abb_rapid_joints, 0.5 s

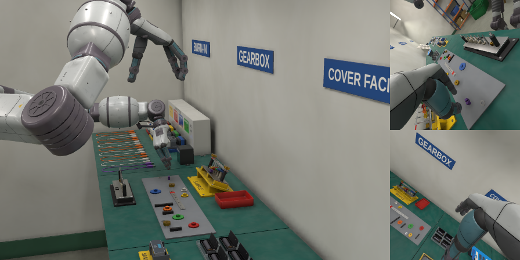R joints 112 60 -48 117 -104 104 -131, 630 -289 539, 0 0 -100, 100 0 0, 119, tips 21 -14 152, 30 130 154, 6 130 155. L joints 84 45 -59 63 108 -78 -106, 833 331 78, 29 -11 -95, 31 95 -1, 13, tips 21 -34 153, 23 -81 155, 8 -54 93. Torso joints 474. Base. Camera 266 -1655 691, 32 92 -22, 94 -34 -2
T_ROB_R: MoveAbsJ [111.5,59.5,-47.8,117.1,-103.8,104.5,-131.3], vmax, fine, tool0;
T_ROB_R: g_MoveTo 119.0;
T_ROB_R: Set_thumb [21.3,-13.6,151.9];
T_ROB_R: Set_index [30.0,129.6,153.6];
T_ROB_R: Set_middle [5.7,130.3,154.5];
T_ROB_L: MoveAbsJ [84.3,44.8,-59.1,63.2,107.9,-77.9,-106.0], vmax, fine, tool0;
T_ROB_L: g_MoveTo 12.7;
T_ROB_L: Set_thumb [21.4,-34.3,152.9];
T_ROB_L: Set_index [23.1,-80.6,154.5];
T_ROB_L: Set_middle [8.1,-54.2,93.0];
Set_torso [473.8];
Set_base [0.0,0.0,0.0];

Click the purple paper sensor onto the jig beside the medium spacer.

T_ROB_R: MoveAbsJ [111.5,59.5,-47.8,117.1,-103.8,104.4,-131.3], vmax, fine, tool0;
T_ROB_L: MoveAbsJ [84.4,44.6,-60.4,62.5,108.5,-77.0,-106.8], vmax, fine, tool0;
T_ROB_L: g_MoveTo 13.1;
T_ROB_L: Set_thumb [21.2,-33.9,152.8];
T_ROB_L: Set_index [23.2,-80.1,155.0];
T_ROB_L: Set_middle [8.0,-54.9,92.6];
Set_base [0.1,0.1,0.0];
